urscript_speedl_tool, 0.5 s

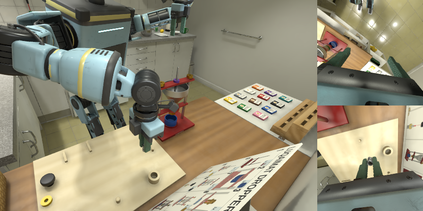R -17 392 350, 0 100 0, 60 0 -80, 15. L 106 139 889, 0 100 0, 49 0 87, 110. Base. Camera 488, 4 56 83, 100 -6 0

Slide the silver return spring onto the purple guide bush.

speedl(in_tool([0.122, -0.070, -0.172, 0.00, 0.00, 0.00]), a=5) # right
rq_move(235) # right
speedl(in_tool([0.000, 0.000, 0.000, 0.00, 0.00, 0.00]), a=5) # left
rq_move(0) # left
set_base([0.000, 0.000, 0.000])
